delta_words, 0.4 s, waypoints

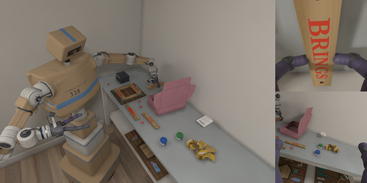R -258 614 554, 86 7 51, 51 -33 -80, 126, tips 0 -74 146, 0 74 147. L 224 983 1391, 26 95 18, -55 0 83, 36, tips 0 26 130, 0 -26 130. Base. Camera 1030, 2 61 79, 100 -3 0

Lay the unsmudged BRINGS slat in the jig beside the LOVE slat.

R near 1 tipaway 0 L left 46 up 75 away 5 tipnear 1 cw 18 close 15t500486494i500519491 B500500500
